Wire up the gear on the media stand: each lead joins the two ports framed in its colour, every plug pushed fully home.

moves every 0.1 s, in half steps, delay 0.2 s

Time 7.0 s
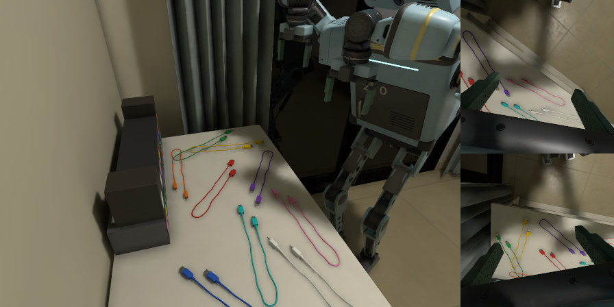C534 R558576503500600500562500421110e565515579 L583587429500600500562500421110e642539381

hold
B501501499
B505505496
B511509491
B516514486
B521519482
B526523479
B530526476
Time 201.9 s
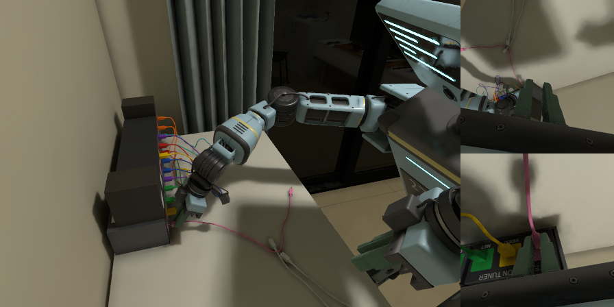C534 R457655382450586488525501403011e538591441 L545590304461587532437500423015e606582236

hold
R488502497
R480502496
R478502495
R476502494
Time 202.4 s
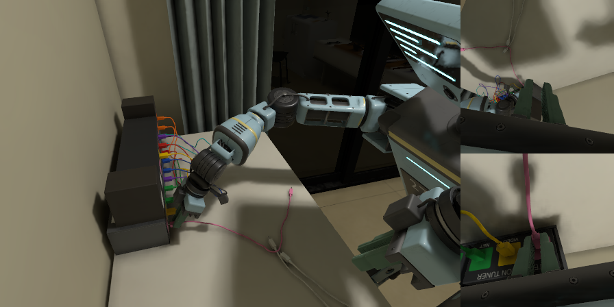C534 R456655382450586488525501403011e538592441 L545589304461587532437500423015e606582236

R472502494
R473502493
hold
hold
R476502494
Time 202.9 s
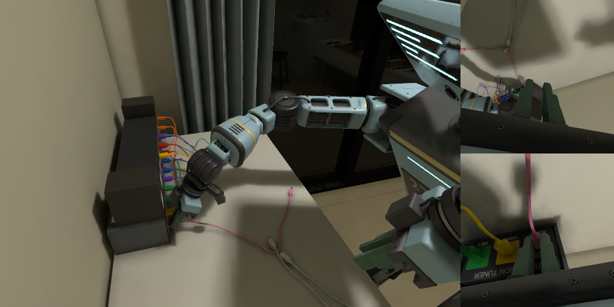C534 R455655382452587489524501403011e538593437 L546589304461586532437500423015e606582236

hold
R478502495
R488502497e500496504
R498502499496500505513e501492513
R500502500e502492512
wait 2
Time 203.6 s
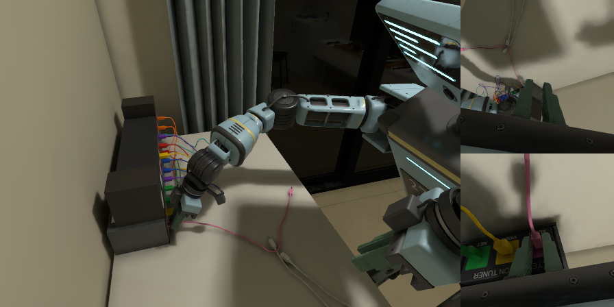C534 R455655381451586488524500403023e538592438 L544590304461587532437500423015e606582236

hold
R500500500
hold
hold
R516484503500494500507
R534468508500484500500
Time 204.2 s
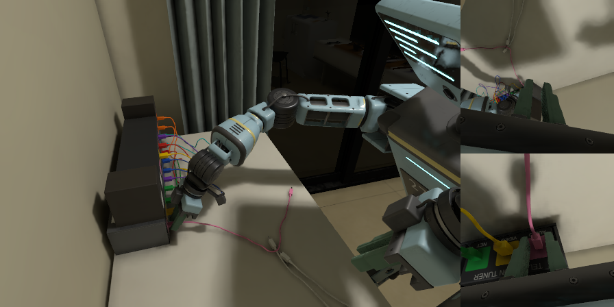C534 R455655381450586487524500403024e538591439 L545590304461587532437500423015e606582236

R550462511500466500500
R559468510500448500500
R559476510501438498500
R557482509501436498500
R555488508501436498500e521508553
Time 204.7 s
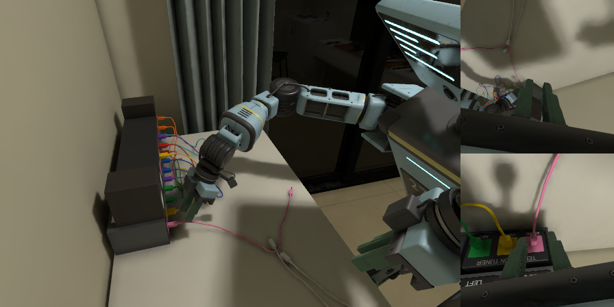C534 R466648384456586474551500414031e541588452 L545590304461587532437500423015e606582236

R554492510500436500500e520508545
R553496510500436500500e515514535
R550498511501434498500e511520524
R550498511501434498500e508516517
R549498512501436498500
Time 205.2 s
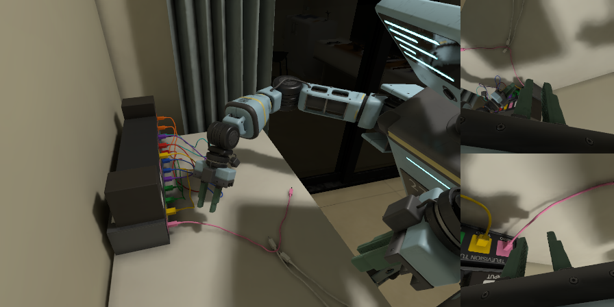C534 R481645386478586454591501458031e546590466 L545590304461587532437500423015e606582236

R547498512500436500500
R546500513500436500500
R546500515500436500500
R546500515501436498500e494504489
R546498515500436500500e491498485
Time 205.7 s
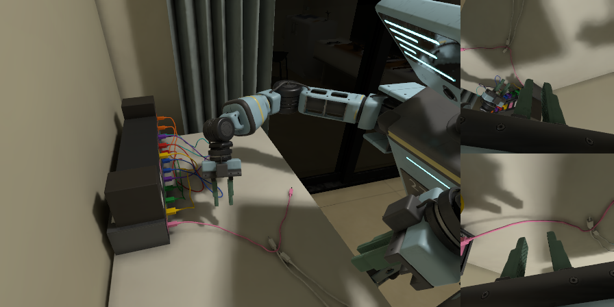C534 R494644390508586450599501516031e547594469 L545590304461587532437500423015e606582236

R546498515500436500500e490498483
R545498517500436500500
R542500518502436501500
R542500518502436501500
R542498518501436498500
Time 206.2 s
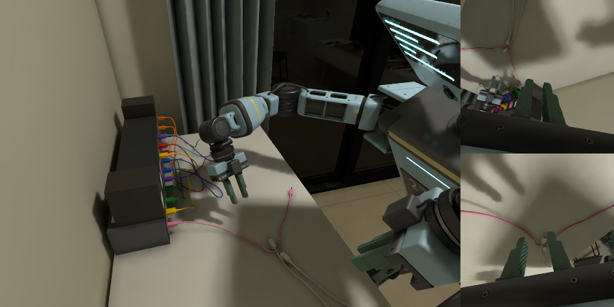C534 R506644394534586462573501569031e546595465 L545590304461587532437500423015e606582236

R541498520501436498500e494494484
R539500521500436500500e495488487
R539498521500436500500
R539498521500436500500
R539498521500436500500
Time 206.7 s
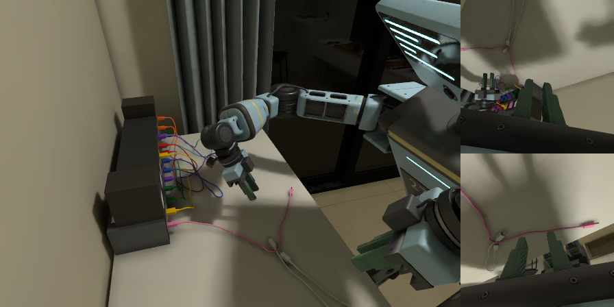C534 R518643400550586492516501599031e544594461 L545590304461587532437500423015e606582236

R539498521500438500500e498474495
R541498522500438500500e500454496
R540498524500438500500e504462502
R540498524500436500500e504468502
R541500522500436500500e506470502 Le503498499
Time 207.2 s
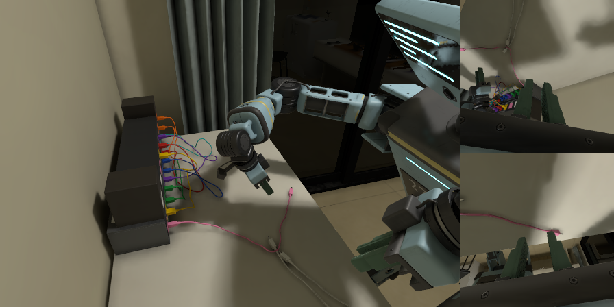C534 R528643406547587518463501593031e544589460 L545590304461587532437500423015e606582236

R543498523500438500500e506480507
R546500524500438500500e507488509
R549502523500438500500e509478510
R553508525501442498500e510478513
R544514519500456500500e507490509
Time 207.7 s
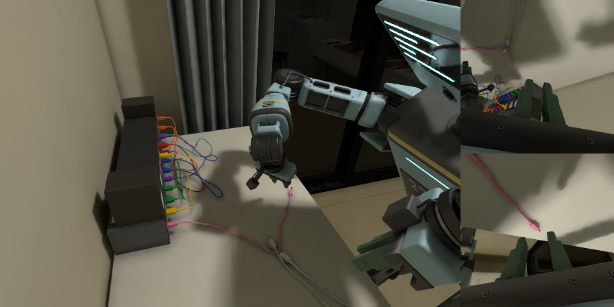C534 R539643412528587541417500556031e545583462 L545590304461587532437500423015e607582236

R531522513500474500500e503504508
R515516506500488500500
hold
hold
hold
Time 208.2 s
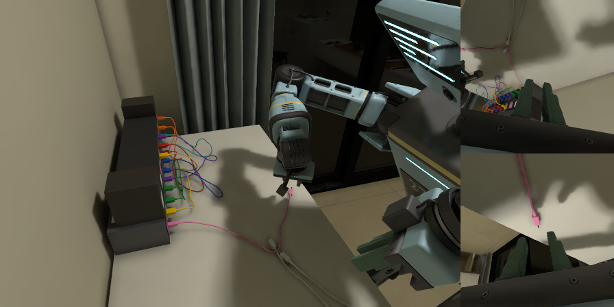C534 R548647416515587548405500530031e547581464 L545590304461587532437500423015e607582236

hold
R505506513500500500494
R510516526
R510530528
R508542523
R505550513
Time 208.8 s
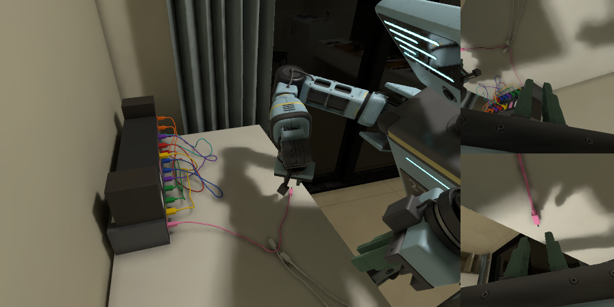C534 R549649419515587547405500530025e548582467 L545590304461587532437500423015e606582236

R501552507
R501544503e495516496
R501534503
R500522500500500500500
R500514500
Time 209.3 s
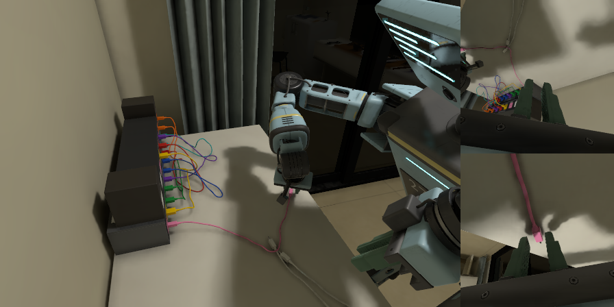C534 R550661422515587548405500530025e548588469 L545590304461587532437500423015e607582236

R501508498
R500506500
hold
hold
R500506500500500500475
hold
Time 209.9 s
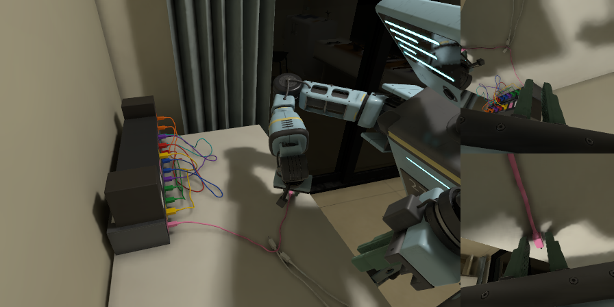C534 R550663422516586548405501530025e547590468 L545590304461587532437500423015e607582236

hold
R497506501
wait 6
R497490501499502502500
R495472502499506502500
R488452502500526500500
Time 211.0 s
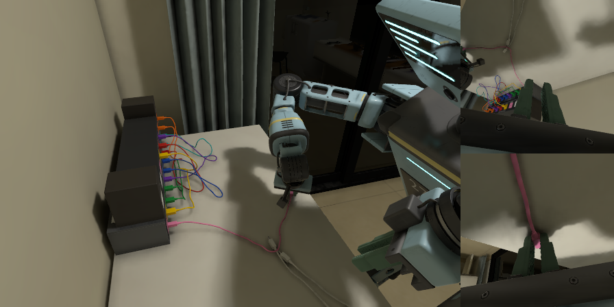C534 R550663422516586548405501530011e547590468 L545590304461587532437500423015e607582236

R478442501500546500500
R470448500500556500500e513478516
R464460502500556500500e510480513 Le497502503
R462472501500556500500
R462478501500558500500
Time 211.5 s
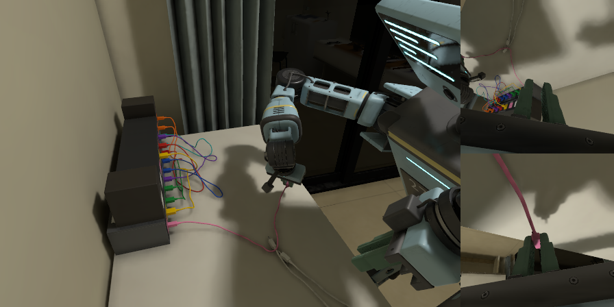C534 R545651422531587540420500561011e550584472 L545589304461587532437500423015e606582236

R463480499500558500500
R463484499500556500500e506494507
R461486499500556500500
R462488497501558503500
R464490498500558500500
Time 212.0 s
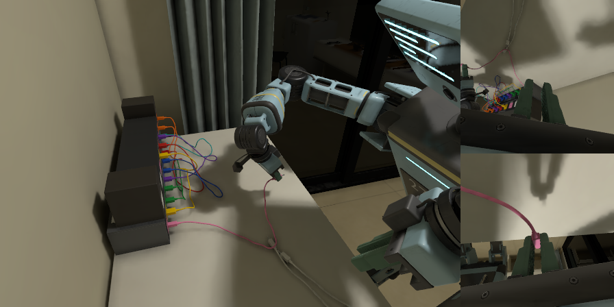C534 R536646422546586521458501591011e552584474 L545590304461587532437500423015e606582236

R464490498500558500500
R462490497500558500500e507498509
R462490497499556502500e510498513
R461490499499556502500e510498513
R461490499500558500500e510500513
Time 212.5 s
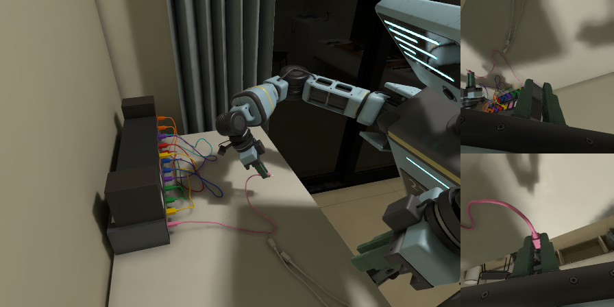C534 R526643421550586494511500599011e553584477 L545590304461587532437500423015e606582236

R461488499500558500500e514498517
R461490499500558500500e514498517
R461490499499558502500
R461492499502558501500
R460490498500558500500
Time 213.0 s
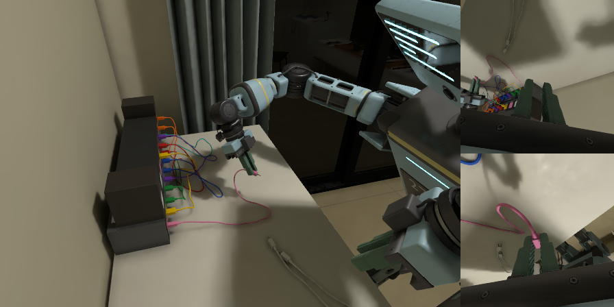C534 R515639421540586469560500580011e556584480 L545589304461587532437500423015e606582236

R457490499499556502500
R458490502499558502500e515492515
R457488503500558500500
R457488503500558500500
R455490503500558500500
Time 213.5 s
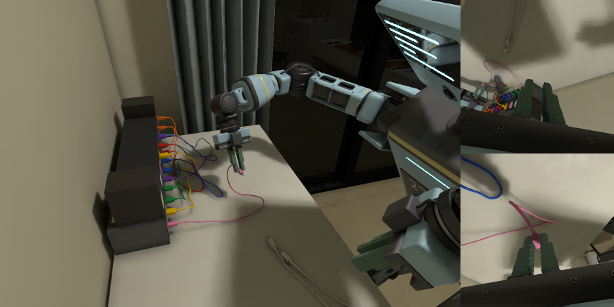C534 R504637420518586453593500537011e560584485 L545590304461587532437500423015e606582236

R455490504499558502500
R456488507501558503500e508486506
R456488507500558500500e506484502
R454488506500558500500e500482496
R451490507500558500500e498490495
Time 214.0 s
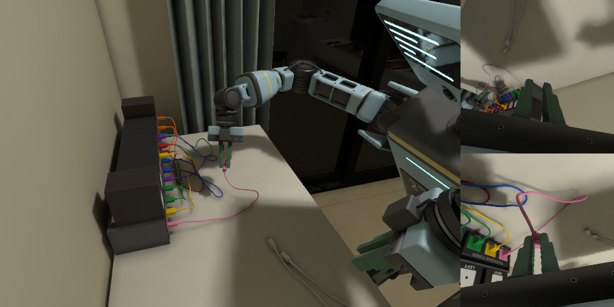C534 R491634422489586451598501479011e564581488 L545590304461587532437500423015e606582236

R451490507500558500500e494498493
R450488509500558500500
R448492510500558500500
R446492509499558502500e478492475
R442496508501558503500
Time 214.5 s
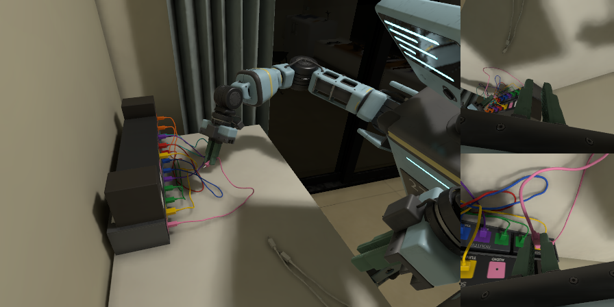C534 R478631424466587463573500432011e561578484 L545590304461587532437500423015e606582236

R439502506500558500500
R437508505500554500500
R449514502500538500500
R464518498500522500500
R481512498
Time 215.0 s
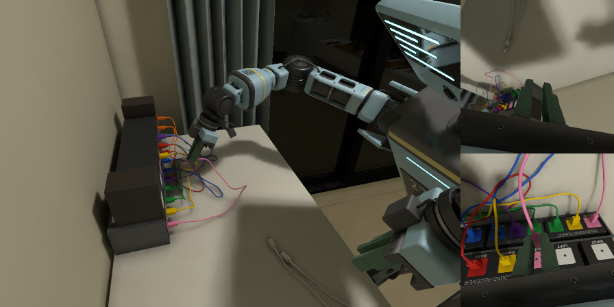C534 R463631426453587483534500406011e554577475 L545590304461587532437500423015e606582236

hold
hold
hold
hold
R486498496499502502500
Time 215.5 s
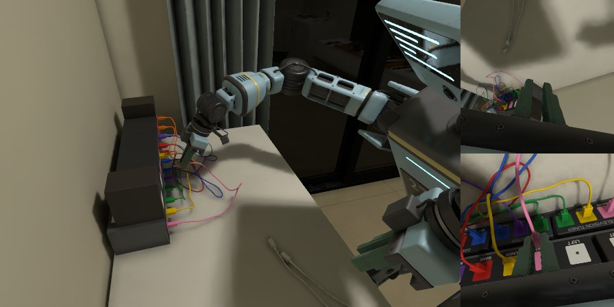C534 R458633425451587488525500403011e551577471 L545590304461587532437500423015e606582236

R473496493
R465498491
R463500491502500501500
R466500492
R475498493
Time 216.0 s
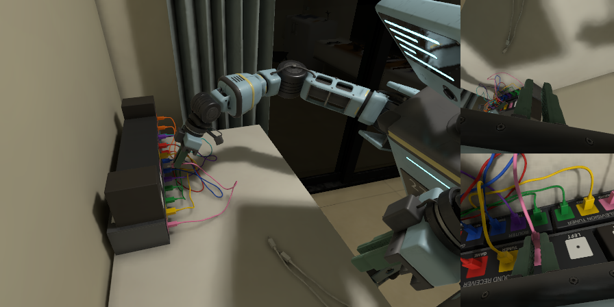C534 R451633424451586488524500403011e547579464 L545590304461587532437500423015e606582236

R482498497
R486500496
hold
hold
hold
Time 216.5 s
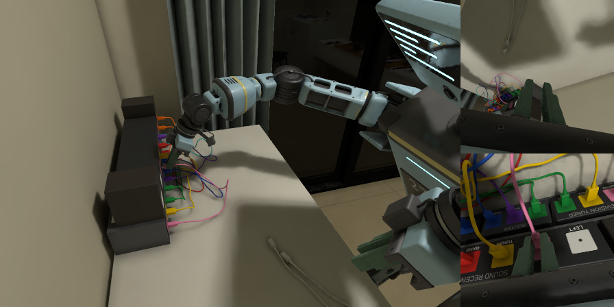C534 R447633423451586489524501403011e545580460 L545590304461587532437500423015e606582236

R488500497e498494488
R481500494
R477500492
R476500494
R473500493
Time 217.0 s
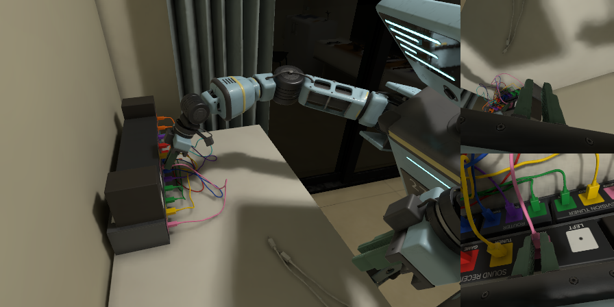C534 R446633423452587489524501403011e544580457 L545589304461587532437500423015e606582236

R473502493
hold
hold
hold
R488500497
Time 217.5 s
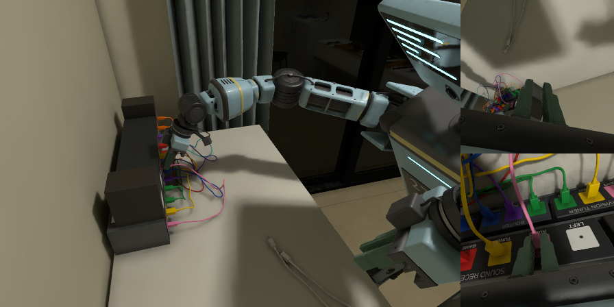C534 R445633422453587489524501403011e542581454 L546589304461586532437500423015e606582236

R498500499498500506513
R499500497
R499500497
hold
hold
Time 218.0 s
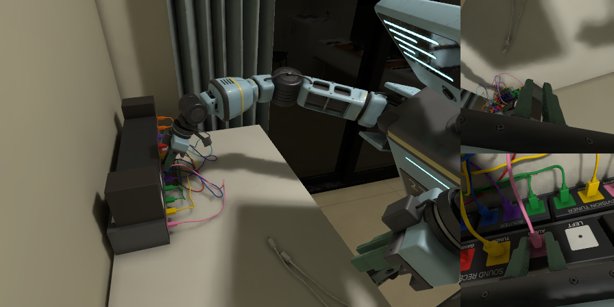C534 R444633422451586488524500403024e543581456 L544590304461587532437500423015e606582236

hold
hold
hold
R519482502500502500507
R541466500500506500500
R567464485502518501500
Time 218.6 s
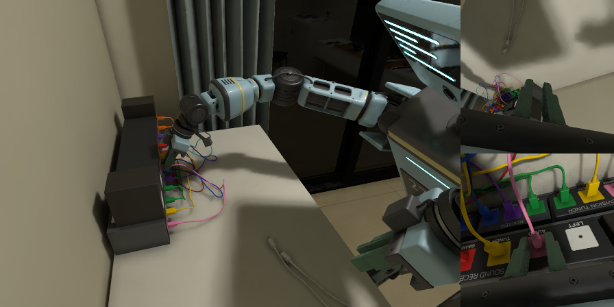C534 R445633422451586488524500403024e543581457 L545590304461587532437500423015e606582236

R587476464500530500500
R593492446500538500500e519468517
R590508438500544500500e502484494
R585518434500548500500e488496473
R580522434500550500500
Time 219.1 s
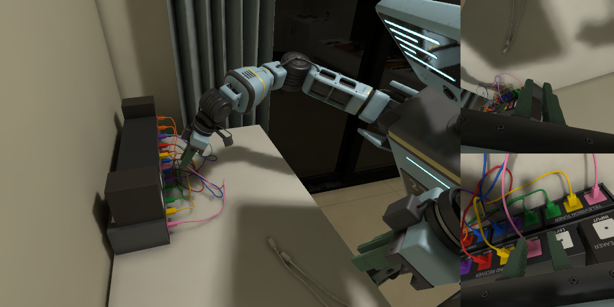C534 R463626416449586498504501400031e550571465 L545590304461587532437500423015e606582236

R580522434498550499500
R580522436498552499500
R580522436498552499500e479486421
R580522436498552499500
R582520435500552500500
